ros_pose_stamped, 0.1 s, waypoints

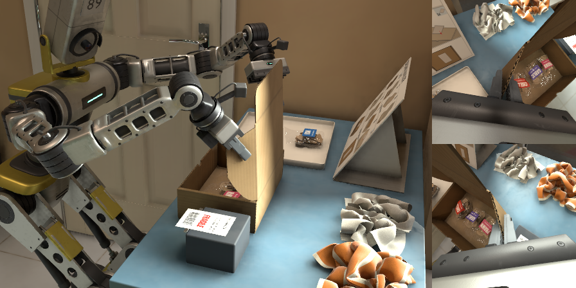R 617 -197 213, 44 46 -77, 73 -68 1, 3. L 605 134 213, 47 -44 -77, -68 -73 1, 9. Base. Camera 930 -1189 717, -32 85 -42, 93 36 1
right_pose: {position: {x: 0.6172, y: -0.1968, z: 0.2134}, orientation: {x: -0.863, y: -0.376, z: -0.312, w: 0.131}}
right_gripper: {position: 0.0033}
left_pose: {position: {x: 0.6045, y: 0.1340, z: 0.2133}, orientation: {x: 0.875, y: -0.342, z: 0.318, w: 0.128}}
left_gripper: {position: 0.0092}
base: {forward: 0.0000, left: 0.0000, turn_left: 0.000}

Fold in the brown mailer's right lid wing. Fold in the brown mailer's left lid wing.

right_pose: {position: {x: 0.6120, y: -0.1947, z: 0.2149}, orientation: {x: -0.880, y: -0.328, z: -0.323, w: 0.117}}
right_gripper: {position: 0.0000}
left_pose: {position: {x: 0.5999, y: 0.1323, z: 0.2128}, orientation: {x: 0.891, y: -0.296, z: 0.326, w: 0.108}}
left_gripper: {position: 0.0021}
